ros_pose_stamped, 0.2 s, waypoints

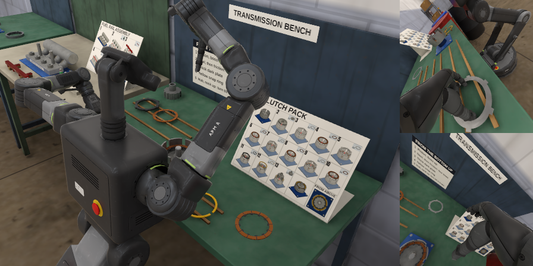R 434 48 1272, 0 0 -100, 100 0 0, 96, tips 15 -12 123, 21 106 124, 4 106 125, -13 107 122, -28 104 102. L 252 583 866, 1 -1 -100, -2 100 -1, 46, tips 8 0 125, 15 -82 126, 5 -40 64, -9 -38 59, -21 -38 54. Base. Camera -355 -711 1713, 59 60 -55, 72 -69 2
right_pose: {position: {x: 0.4336, y: 0.0485, z: 1.2720}, orientation: {x: -0.707, y: -0.707, z: 0.002, w: 0.001}}
right_gripper: {position: 0.0960}
right_thumb: {thumb_x: 0.0149, thumb_y: -0.0120, thumb_z: 0.1231}
right_index: {index_x: 0.0211, index_y: 0.1057, index_z: 0.1242}
right_middle: {middle_x: 0.0039, middle_y: 0.1063, middle_z: 0.1253}
right_ring: {ring_x: -0.0126, ring_y: 0.1067, ring_z: 0.1216}
right_little: {little_x: -0.0282, little_y: 0.1044, little_z: 0.1022}
left_pose: {position: {x: 0.2522, y: 0.5833, z: 0.8656}, orientation: {x: -0.009, y: 1.000, z: -0.003, w: 0.003}}
left_gripper: {position: 0.0457}
left_thumb: {thumb_x: 0.0082, thumb_y: -0.0003, thumb_z: 0.1250}
left_index: {index_x: 0.0150, index_y: -0.0816, index_z: 0.1264}
left_middle: {middle_x: 0.0050, middle_y: -0.0404, middle_z: 0.0640}
left_ring: {ring_x: -0.0093, ring_y: -0.0378, ring_z: 0.0591}
left_little: {little_x: -0.0209, little_y: -0.0379, little_z: 0.0543}
base: {forward: 0.0000, left: 0.0000, turn_left: 0.000}

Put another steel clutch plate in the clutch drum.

right_pose: {position: {x: 0.4336, y: 0.0487, z: 1.2720}, orientation: {x: -0.707, y: -0.707, z: 0.003, w: 0.001}}
left_pose: {position: {x: 0.2519, y: 0.5816, z: 0.8741}, orientation: {x: -0.009, y: 1.000, z: 0.000, w: 0.002}}
left_gripper: {position: 0.0862}
left_thumb: {thumb_x: 0.0069, thumb_y: 0.0278, thumb_z: 0.1146}
left_index: {index_x: 0.0155, index_y: -0.1067, index_z: 0.1222}
left_middle: {middle_x: 0.0050, middle_y: -0.0404, middle_z: 0.0639}
left_ring: {ring_x: -0.0095, ring_y: -0.0379, ring_z: 0.0586}
left_little: {little_x: -0.0205, little_y: -0.0380, little_z: 0.0544}
